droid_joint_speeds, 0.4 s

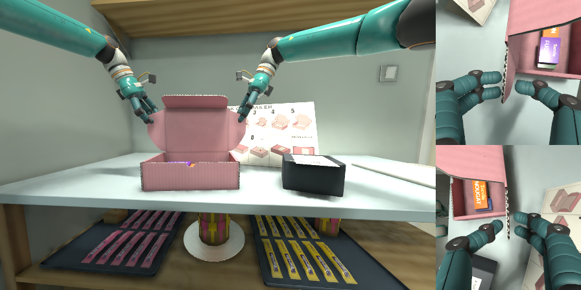R joints 119 60 -68 62 -66 84 -139, 660 -156 985, 10 46 -88, 99 -17 2, 15, tips 0 -16 145, 12 16 146, -12 16 146. L joints 126 55 -86 56 -54 73 -158, 693 129 969, 15 -48 -87, -98 2 -18, 17, tips 0 17 129, 12 -16 130, -12 -17 130. Torso joints 363. Base. Head -8 6. Camera 184 -13 947, 98 -14 -11, -14 -99 0

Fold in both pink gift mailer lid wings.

[0.00, 0.00, 0.00, 0.00, 0.00, -0.01, 0.00, 0.93, 0.000, 0.007, 0.001, 0.000, -0.007, 0.000, 0.000, -0.006, 0.000, 0.00, 0.00, 0.00, 0.00, 0.00, 0.00, 0.00, 0.98, 0.000, -0.011, -0.005, 0.000, 0.008, -0.003, 0.000, 0.009, -0.003, 0.000, 0.000, 0.000, 0.000, 0.00, 0.00]
